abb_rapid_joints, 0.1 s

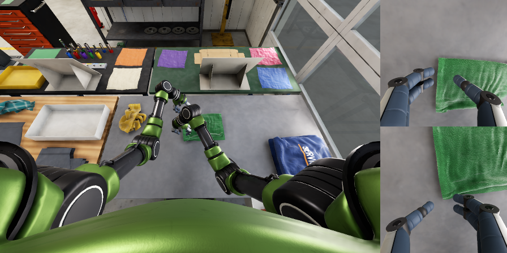R joints -29 9 98 31 -89 122, 461 47 897, 0 -8 -100, 4 -100 8, 36, tips 0 -27 145, 12 26 146, -12 26 147. L joints -8 28 69 45 -87 102, 635 52 897, 1 -11 -99, 5 -99 11, 36, tips 0 27 145, 12 -26 146, -12 -26 146. Torso joints 680. Base. Head 0 62. Camera 98 0 1667, 47 0 -88, 0 -100 0
T_ROB_R: MoveAbsJ [-29.5,9.4,98.3,31.1,-89.4,122.1], vmax, fine, tool0;
T_ROB_R: g_MoveTo 36.0;
T_ROB_R: Set_thumb [0.0,-27.2,145.3];
T_ROB_R: Set_index [11.5,26.2,146.5];
T_ROB_R: Set_middle [-11.5,25.8,146.6];
T_ROB_L: MoveAbsJ [-7.7,27.8,69.2,45.5,-87.3,102.2], vmax, fine, tool0;
T_ROB_L: g_MoveTo 36.1;
T_ROB_L: Set_thumb [0.0,27.3,145.3];
T_ROB_L: Set_index [11.5,-25.9,146.4];
T_ROB_L: Set_middle [-11.5,-26.0,146.0];
Set_torso [680.0];
Set_base [0.0,0.0,0.0];
Set_head [0.0,62.0];

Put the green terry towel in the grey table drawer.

T_ROB_R: MoveAbsJ [-29.5,9.6,99.0,31.0,-90.2,122.6], vmax, fine, tool0;
T_ROB_R: g_MoveTo 36.3;
T_ROB_R: Set_index [11.5,26.3,146.4];
T_ROB_R: Set_middle [-11.5,26.5,146.6];
T_ROB_L: MoveAbsJ [-7.7,27.8,70.1,45.5,-87.9,102.8], vmax, fine, tool0;
T_ROB_L: g_MoveTo 36.2;
T_ROB_L: Set_thumb [0.0,27.4,145.3];
T_ROB_L: Set_index [11.5,-26.5,146.4];
T_ROB_L: Set_middle [-11.5,-26.1,146.0];
Set_torso [655.0];
Set_base [-0.1,-0.1,0.0];
Set_head [0.1,62.0];
